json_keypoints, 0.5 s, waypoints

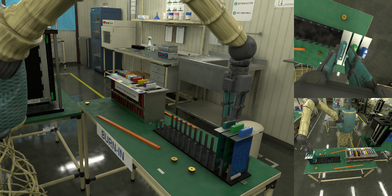R 674 -730 236, 0 0 -100, -17 -98 0, 22. Base. Camera -84 -1080 538, 65 69 -32, 73 -68 4
{"arm": {"points": [673.8, -729.4, 356.0, 677.6, -709.4, 235.9, 670.3, -750.2, 236.0]}, "base": [0.0, 0.0, 0.000]}

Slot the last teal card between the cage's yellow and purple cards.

{"arm": {"points": [673.8, -728.4, 315.8, 678.1, -708.5, 195.8, 670.7, -749.3, 195.9]}, "base": [0.3, 0.0, -0.001]}
